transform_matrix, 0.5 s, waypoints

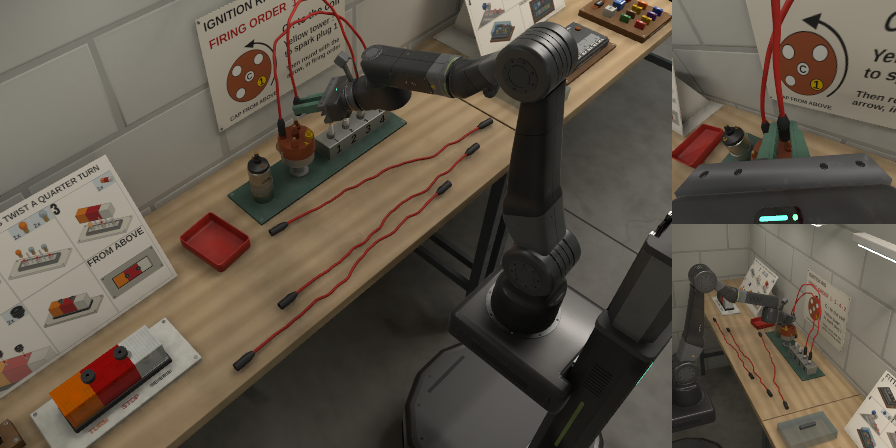R 661 104 194, 79 46 -40, 49 -87 -3, 15. Base. Camera -219 813 1118, 47 -43 -77, -70 -72 -3
matrix: 0.362 0.488 0.795 0.661 0.172 -0.873 0.457 0.104 0.916 -0.028 -0.399 0.194; gripper: 0.015
base: 0.000 0.000 0.000

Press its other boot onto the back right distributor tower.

matrix: 0.331 0.488 0.807 0.667 0.183 -0.873 0.452 0.103 0.925 -0.002 -0.379 0.184; gripper: 0.000
